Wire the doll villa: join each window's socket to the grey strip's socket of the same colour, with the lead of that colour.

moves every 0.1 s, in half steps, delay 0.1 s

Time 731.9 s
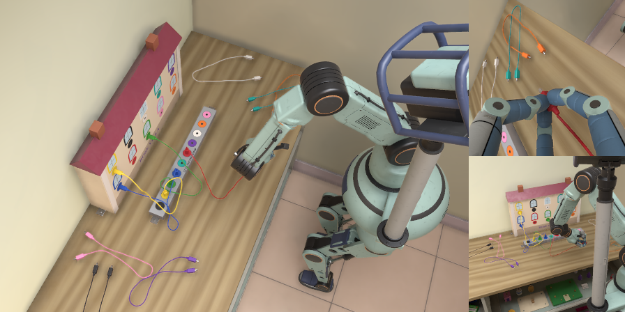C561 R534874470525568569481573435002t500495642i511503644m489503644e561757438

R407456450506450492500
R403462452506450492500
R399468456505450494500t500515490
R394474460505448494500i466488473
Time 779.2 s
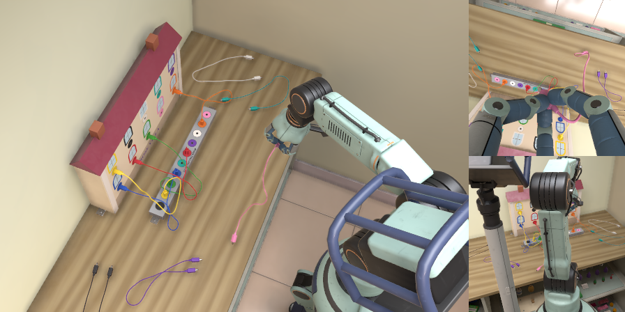C561 R538801428483598512438499422002t500494642i511503644m490503644e597728350

R496504507499502502500
R495506509
hold
Rt500508495
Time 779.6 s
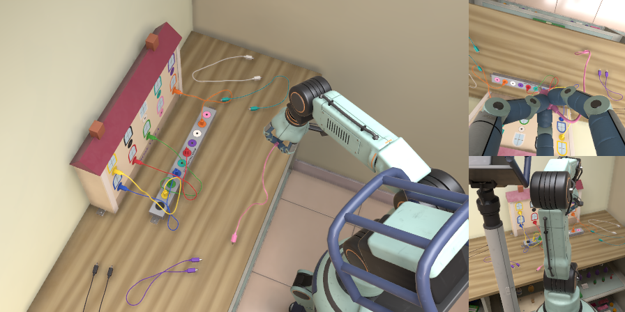C561 R537802429483598511437498422002t500494642i511503644m490503644e596728351

hold
hold
R497502503500502500500
R478516511496506502500
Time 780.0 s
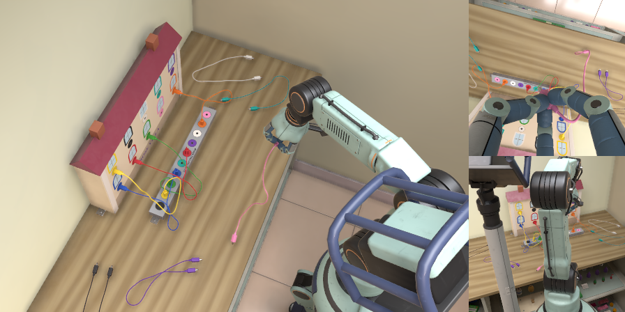C561 R537802429483598512437498423002t500494642i511503644m490503644e596727351

R457534521492510506500
R441552537491516511500
R436562553490520512500t500507496
R440566567489520514500i464492472
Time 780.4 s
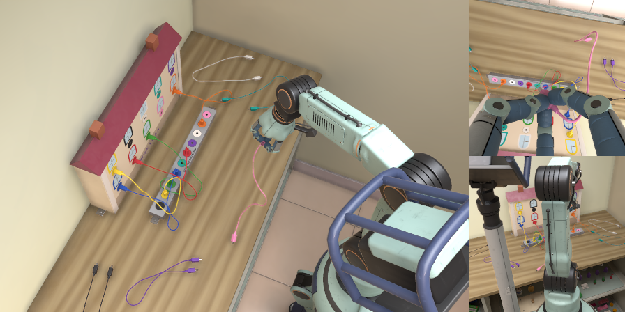C561 R526812436478597507429489430002t500494642i511503644m490503644e588727364

R448570576489522514500m537491469
R455568580489522514500
R460566584489522514500
R465566587490522515500
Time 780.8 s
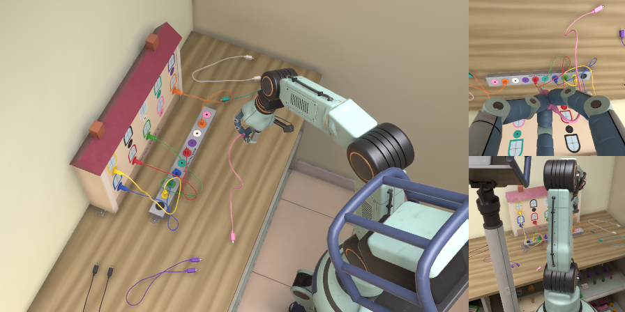C561 R515827453470595502421476444002t500494642i511503644m490503644e575732384

R468566590490522515500
R469568591489522514500
R472568591489522514500
R475568591490522515500t500506497
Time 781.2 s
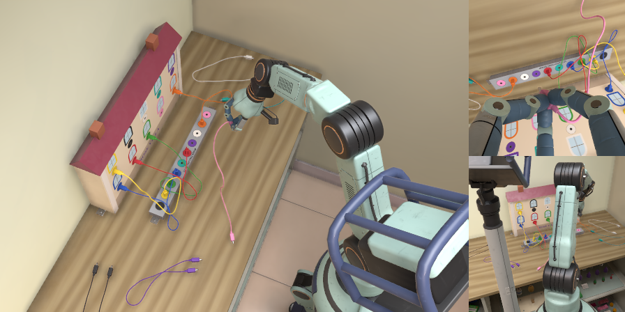C561 R508841472460592499416463460002t500494642i511503644m490503644e567743404

R476568589490522515500
R479570589489522514500
R479572589489522514500
R479576586490522515500
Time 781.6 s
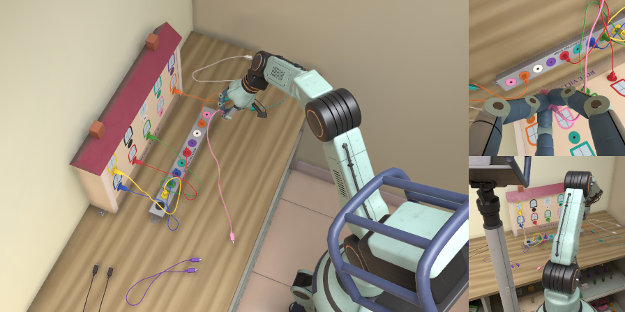C561 R502856491452587497415452478003t500494643i511503644m490503644e562759423

R479578583490522515500
R477580579490522512500
R476582571490522512500
R477576556491520514500t500506497
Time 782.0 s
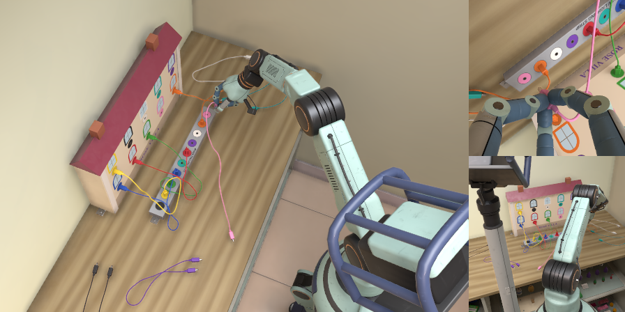C561 R497873508443582498418443495003t500494643i511503644m490503644e560781438

R481566539494516511500
R483552524496512507500i463493472
R487536513498506506500
R492520506t500505497
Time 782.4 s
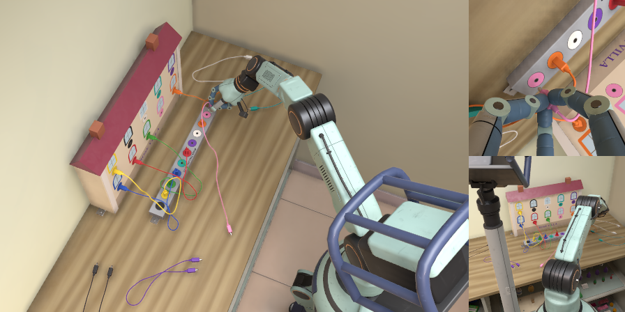C561 R493885514439579499421439505003t500494643i511503644m490503644e559794443

Rm538492468
hold
hold
hold
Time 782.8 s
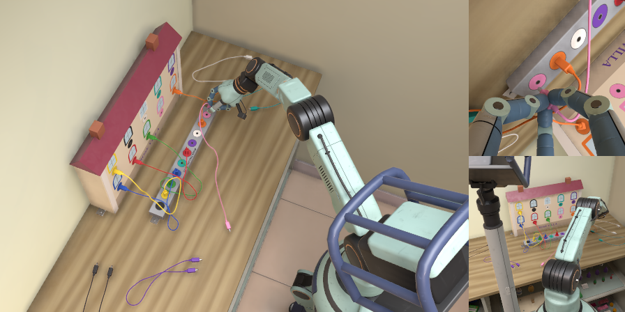C561 R493885514438579500421438505003t500494643i511503644m490503644e559795443

hold
Ri463493471
hold
R496504499503502503500
R488510498506502505500
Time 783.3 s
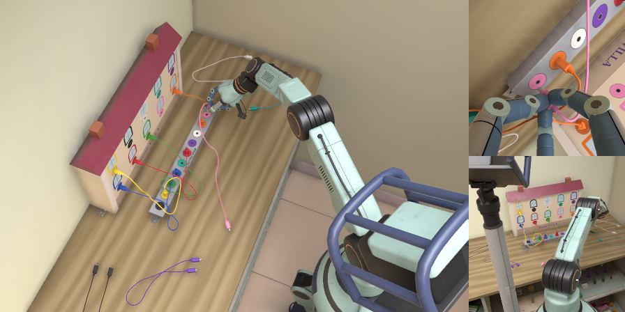C561 R492886514438578501422438505003t500494643i511503644m490503644e559795443

R491514498505500504500
R497512500
R500510500t500504498
R500508500
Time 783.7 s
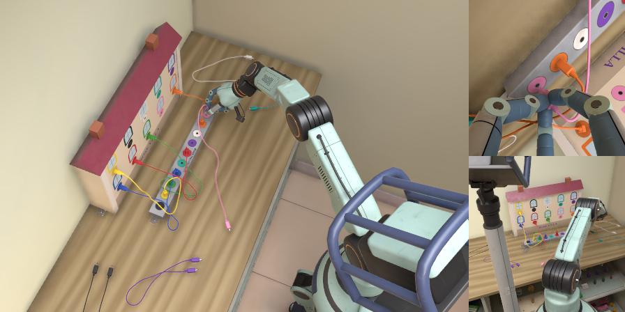C561 R491888514436577502423436503003t500494643i511503644m490503644e558795443

R500506500
R500506500
R500508500
R500510500
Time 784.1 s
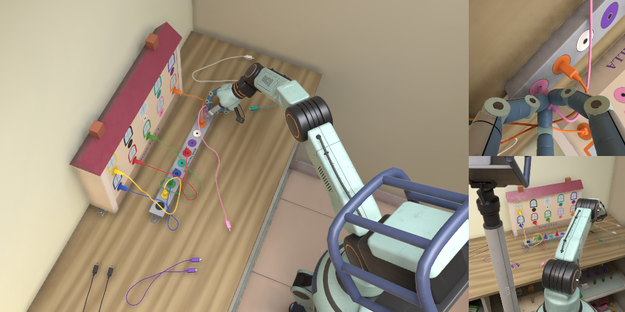C561 R491889514436577502423436503003t500494643i511504644m490503644e558797443

R498510499
R498512499
R500516500
R500518500
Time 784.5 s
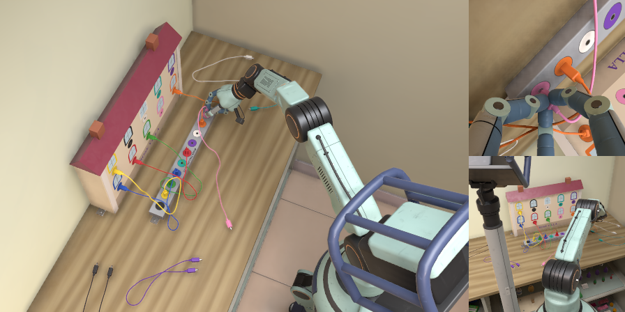C561 R491891514436577503423436503003t500495642i511504644m490504644e558798444

R498520499
R498522499
R498520499
hold
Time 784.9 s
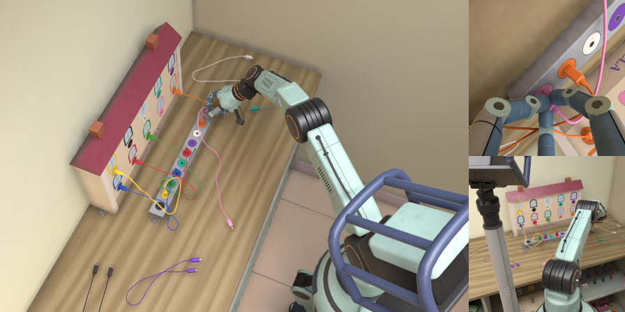C561 R491892514436576503424436503003t500496642i512505644m490505644e558799444

Rt500502499
Rt500516488i469483474m531483474
Rt500514490i472485479m527485479
R498510499t500505497i487493493m512493493
R498502499t500498501i500501500m500501500
R500500500t500496501i502502500m498502500
R500498500t500495501i503503500m497503500
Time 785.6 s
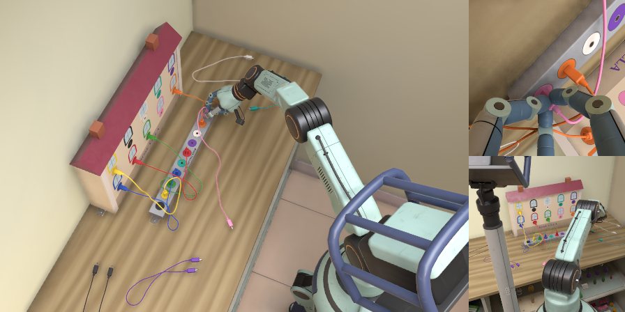C561 R491892514436577502423436504005t500495642i513505645m488505645e558798444

Rt500490502i505505500m495504500
R497498500t500489503i506506501m494505501
R500496500t500491503i503503502m496503502
R506492499t500495502
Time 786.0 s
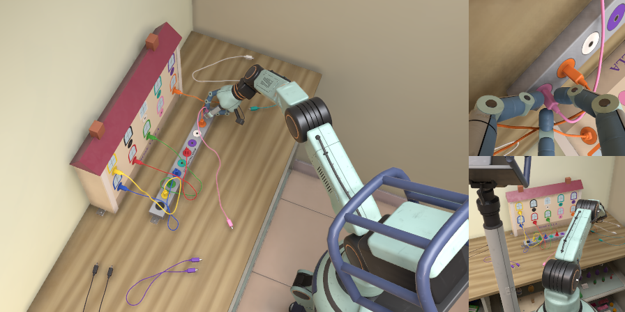C561 R491891514436577502423436503021t500484645i518510645m483509645e558798444

R513480497t500497502
R518468491t500498501
R523460475497504495500
R526456459492508488500
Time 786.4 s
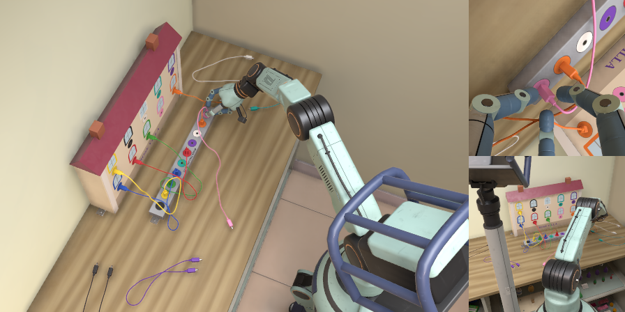C561 R494886513437577503423436504025t500480647i518510647m482510647e559789442

R522456441485514477500
R518462424478520469500
R515470409475526461500
R511478398473528457500
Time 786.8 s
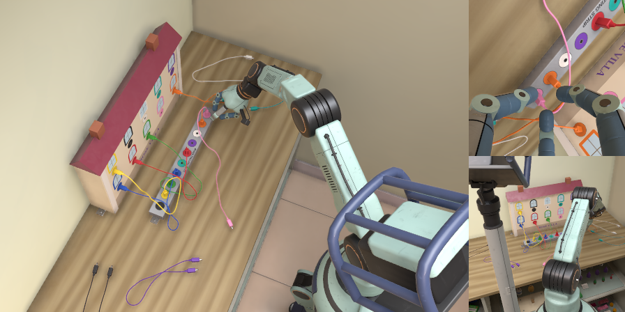C561 R499878498451587500415452521025t500480647i518510647m482510647e557773431

R508484395473530457500
R505490393470530458500
R502498393470530458500
R502504393471530456500
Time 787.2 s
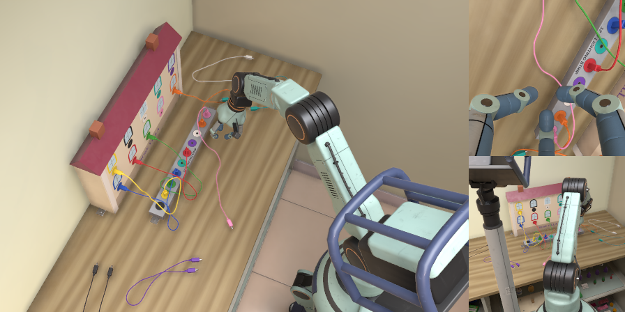C561 R502875475478597488413486547025t500480647i518510647m482510647e551765421

R499508393471530456500
R500512392470530458500
R499518393469530456500
R499524393469530456500
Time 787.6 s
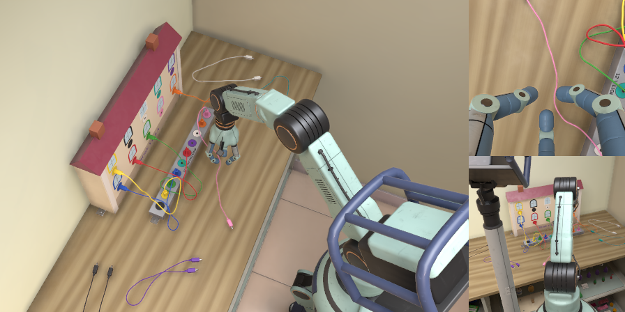C561 R503877452504595470427523564025t500480647i518510647m482510647e543767416

R500530399472528459500
R500534405473528460500
R501536420477524465500
R501538436479520472500
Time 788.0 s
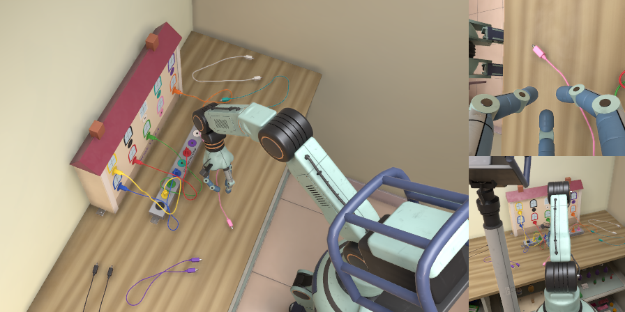C561 R504882432522585451450552569025t500480647i518510647m482510647e537774416

R501536457485516480500
R503534471490510487500
R503522484495504493500
R501510496
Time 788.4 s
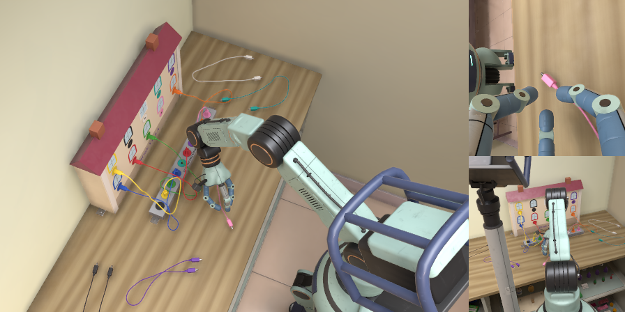C561 R504890421529574439469568567025t500480647i518510647m482510647e531784417

R500502500500502500500
hold
hold
R504508488
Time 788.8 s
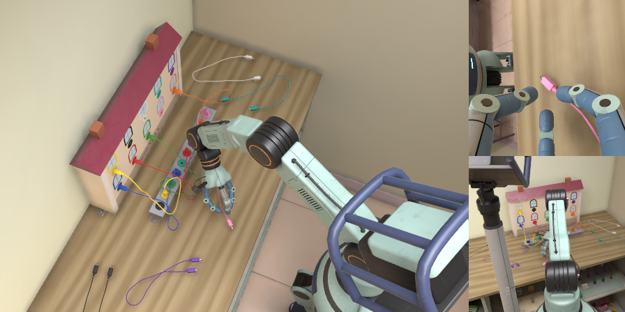C561 R504891421529573438470568567025t500480647i518510647m482510647e531784417

R511518470500498500500
R514524467
R510528475
R507526485499500502500
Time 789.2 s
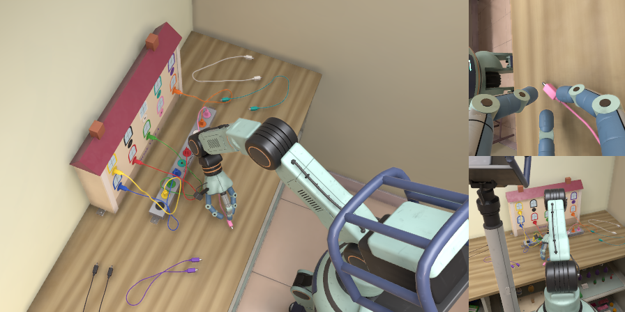C561 R507895415529573439469568567025t500480647i518510647m482510647e530784416

R505520491
R502512494
R500506497
hold
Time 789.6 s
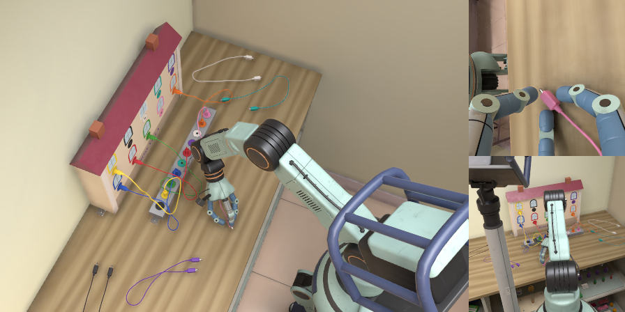C561 R507899413529573438469568566025t500480647i518510647m482510647e529785416

hold
R502502501t500504500i497499500m504498500
R500504500t500505500i495498500m505498500
R500504500t500505500m505498500
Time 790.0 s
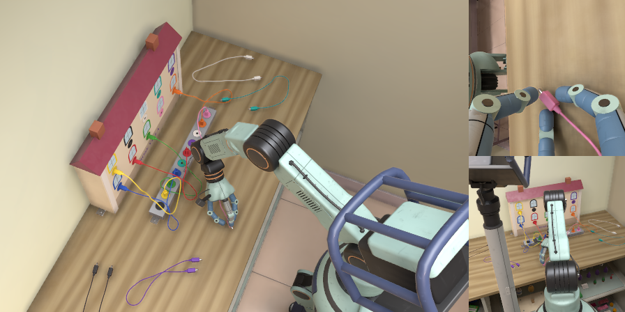C561 R507899414529573438469568566021t500482647i517509647m484509647e529786416

Rt500505500i496498500m505498500
R500500500t500505500i496498500m504498500
R500498500t500502499i497499499m504498498
R500490500t500508495i488494493m512494492
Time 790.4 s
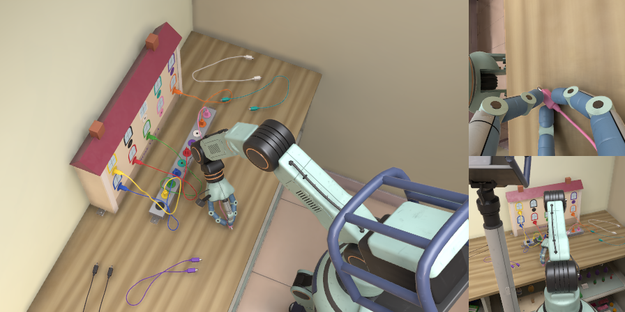C561 R507899414529573438469568566011t500488647i513507647m488506647e529786416

R500484500t500513492i481490487m520490487
R500478500i481491487m519491487
R500474500t500513492i476489483m524489483
R500482500t500513492i475489483m525489482
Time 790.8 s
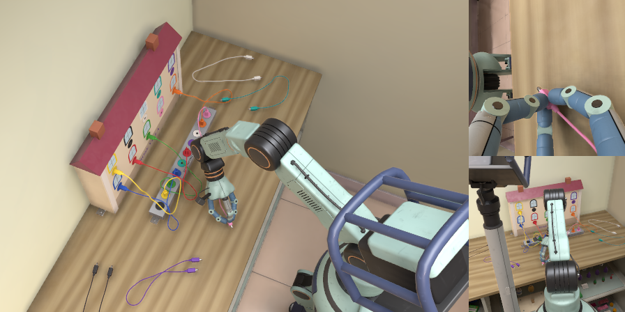C561 R507895414529573438469568566004t500493643i512504645m489503645e530784416

Ri474490483
Rm525490482
R500500500
R500496503500502500500t500515490i471489479m529488478
R503478518498514499500t500517488i468487475m531487474
